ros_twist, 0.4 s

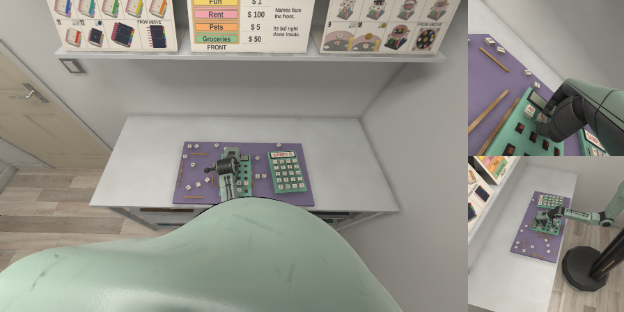R 549 177 906, 12 -11 -99, 97 24 9, 10, tips 20 35 149, 21 76 151, 8 54 76, -14 52 68. Base. Camera 95 21 1754, 50 16 -85, 31 -95 0

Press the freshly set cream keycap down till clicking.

twist: {linear: {x: 0.022, y: 0.006, z: 0.037}, angular: {x: 0.00, y: 0.00, z: 0.00}}
gripper: {position: 0.020}
thumb: {thumb_x: 0.000, thumb_y: -0.014, thumb_z: 0.000}
index: {index_x: -0.003, index_y: 0.019, index_z: -0.001}
middle: {middle_x: 0.000, middle_y: -0.004, middle_z: 0.016}
ring: {ring_x: 0.000, ring_y: -0.008, ring_z: 0.020}
cmd_vel: {linear: {x: 0.000, y: 0.000}, angular: {z: 0.000}}
